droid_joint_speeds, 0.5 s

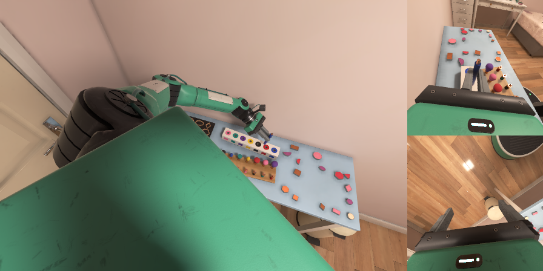R joints -35 104 -5 107 90 -48 21, 409 -560 255, 0 0 -100, 0 100 0, 110. L joints 41 44 -73 66 142 -43 78, 628 225 131, 25 -84 -49, -96 -29 2, 12. Torso joints 866. Base. Head 52 57. Camera 98 54 863, 33 43 -84, 79 -62 0

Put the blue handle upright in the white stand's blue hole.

[0.02, 0.00, -0.01, 0.00, 0.00, 0.00, 0.00, 0.00, -0.06, -0.26, 0.21, -0.25, -0.07, -0.10, -0.08, 1.00, -0.001, 0.000, 0.000, 0.000, 0.00, 0.00]
